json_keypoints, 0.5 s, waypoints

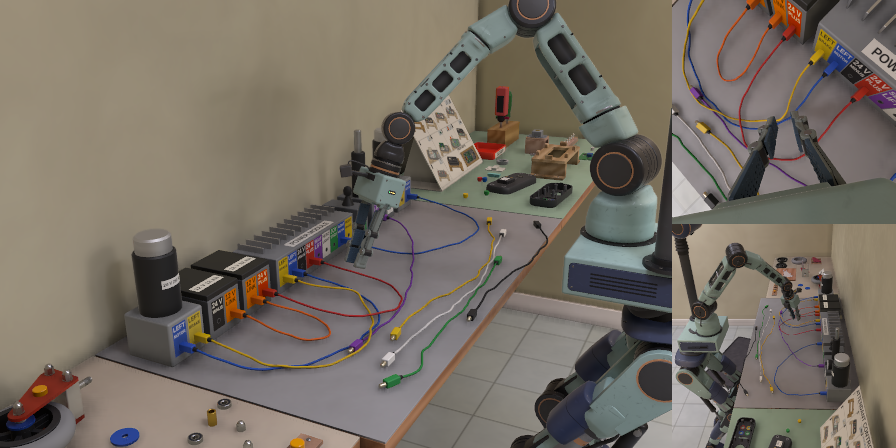R 510 235 92, 19 32 -93, 86 -51 1, 25. Base. Camera -190 1489 661, 48 -81 -33, -86 -50 -3
{"arm": {"points": [486.6, 196.9, 203.3, 490.1, 246.7, 91.8, 529.3, 223.7, 92.1]}, "base": [0.0, 0.0, 0.000]}

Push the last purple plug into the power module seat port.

{"arm": {"points": [447.0, 375.7, 199.6, 430.0, 423.7, 88.6, 475.2, 418.7, 88.8]}}
